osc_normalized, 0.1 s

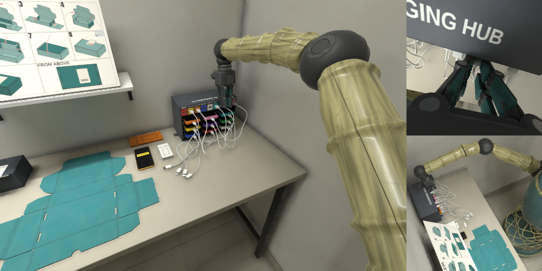R 933 -77 180, -17 -8 -98, 44 -90 0, 15. Base. Camera 137 2 531, 83 3 -56, 3 -100 0

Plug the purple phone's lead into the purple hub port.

[0.006, 0.003, 0.000, 0.002, -0.008, 0.000, 1.00, 0.000, 0.000, 0.000]
